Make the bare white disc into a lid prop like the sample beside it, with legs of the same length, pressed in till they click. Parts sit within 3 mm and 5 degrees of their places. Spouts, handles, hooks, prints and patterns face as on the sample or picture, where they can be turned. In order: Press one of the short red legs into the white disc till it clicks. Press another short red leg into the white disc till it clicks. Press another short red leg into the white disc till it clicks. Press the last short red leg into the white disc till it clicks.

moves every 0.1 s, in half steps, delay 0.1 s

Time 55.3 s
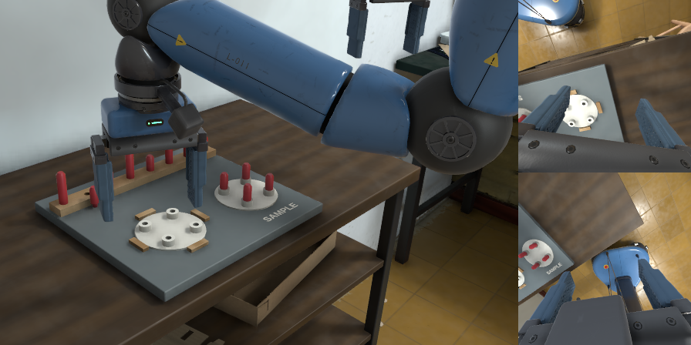C527 R550566490500600500592500539094e614532448 L472593407500600500408500461094e545550381

hold
B503501499
B509503496
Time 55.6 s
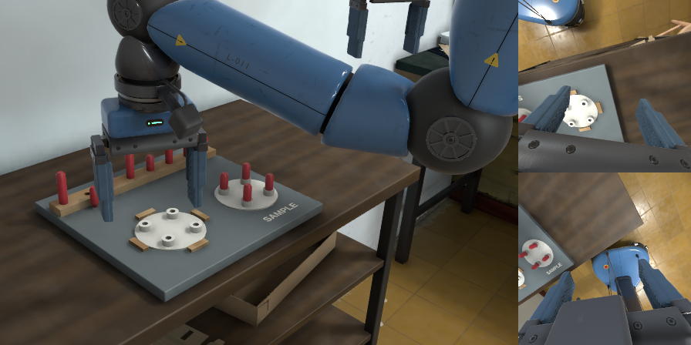C527 R551566490500600500592500539094e614532448 L472593407500600500408500461094e545550381

B517506492
B523507489
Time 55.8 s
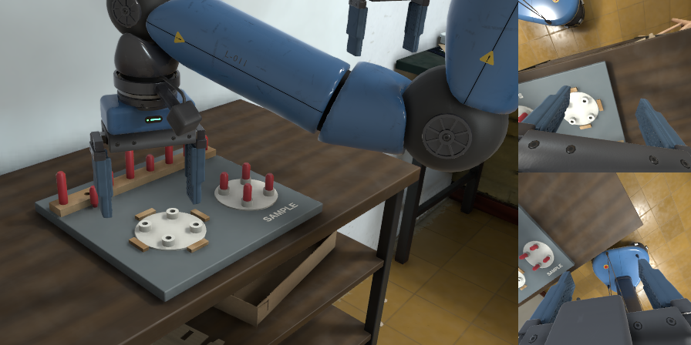C527 R550565491500600501592500538094e614532449 L471592410500600500408500462094e544550382

B526508488
B525508489
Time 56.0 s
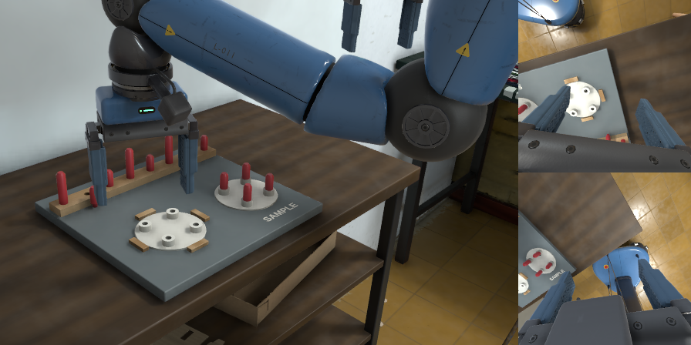C527 R549565495500600501593500537094e611532453 L468592415500600500407500463094e541550387

B520507491
B512504494
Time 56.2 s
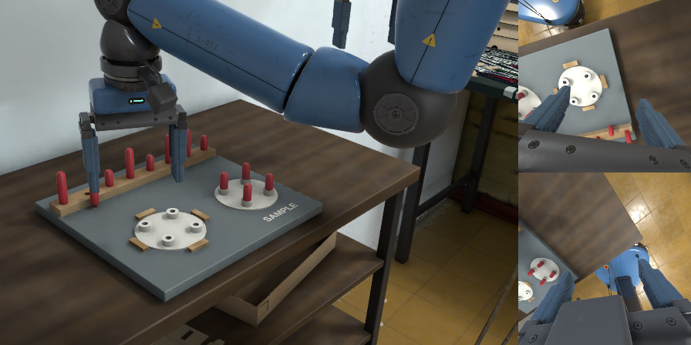C527 R546567504500600500594500535094e609532458 L463593425500600500406500465094e537550393

hold
hold
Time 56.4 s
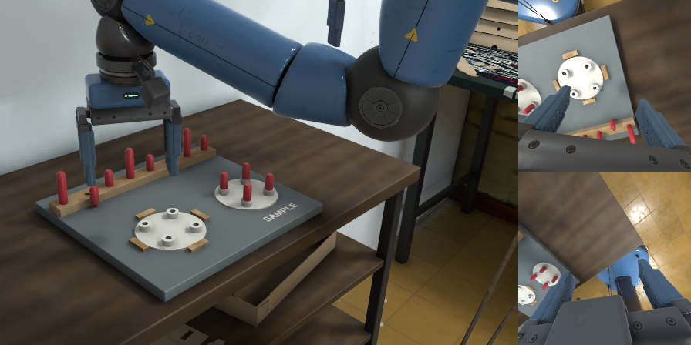C527 R545567507500600500594500534094e607532461 L462593428500600499406500466094e535550397

hold
hold
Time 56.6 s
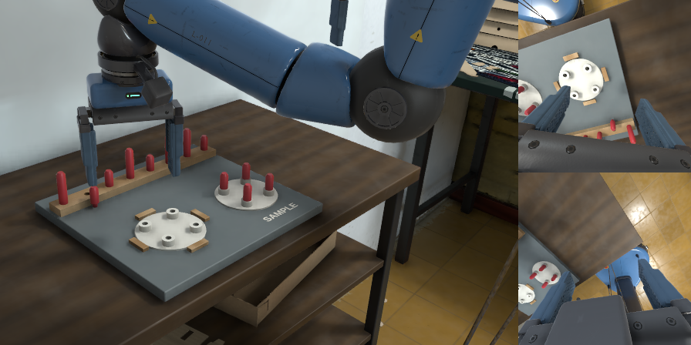C527 R546566505500600500594500534094e607532460 L463593427500600500406500466094e535550397

L497502504
hold
